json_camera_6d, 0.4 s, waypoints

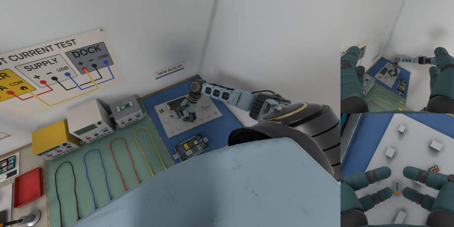R 72 35 769, -32 77 56, -78 -55 32, 15, tips 19 -15 109, 19 15 109, -19 16 109, -19 -15 110. L -451 -65 114, 73 -56 40, 65 37 -67, 112, tips 19 66 131, 19 -66 131, -19 -66 131, -19 66 131. Base. Head -28 60. Camera 719, 0 -50 -87
{"right": {"position": [0.072, 0.035, 0.769], "rotation": [-0.547, 0.331, -0.769, -0.775, -0.548, 0.315], "gripper": 0.015, "thumb": [0.019, -0.015, 0.109], "index": [0.019, 0.015, 0.109], "middle": [-0.019, 0.016, 0.109], "ring": [-0.019, -0.015, 0.110]}, "left": {"position": [-0.451, -0.065, 0.114], "rotation": [-0.226, -0.746, -0.627, 0.648, 0.365, -0.668], "gripper": 0.112, "thumb": [0.019, 0.066, 0.131], "index": [0.019, -0.066, 0.131], "middle": [-0.019, -0.066, 0.131], "ring": [-0.019, 0.066, 0.131]}, "base": [0.000, 0.000, 0.000], "head": [-0.497, 1.049]}

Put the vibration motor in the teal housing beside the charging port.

{"right": {"position": [0.073, 0.046, 0.789], "rotation": [-0.549, 0.335, -0.766, -0.774, -0.549, 0.314], "gripper": 0.014, "thumb": [0.019, -0.015, 0.109], "index": [0.019, 0.015, 0.110], "middle": [-0.019, 0.016, 0.109], "ring": [-0.019, -0.015, 0.110]}, "left": {"position": [-0.452, -0.065, 0.115], "rotation": [-0.225, -0.745, -0.628, 0.648, 0.366, -0.668], "gripper": 0.112, "thumb": [0.019, 0.066, 0.131], "index": [0.019, -0.066, 0.131], "middle": [-0.019, -0.066, 0.131], "ring": [-0.019, 0.066, 0.131]}, "base": [0.000, 0.000, 0.000], "head": [-0.496, 1.049]}
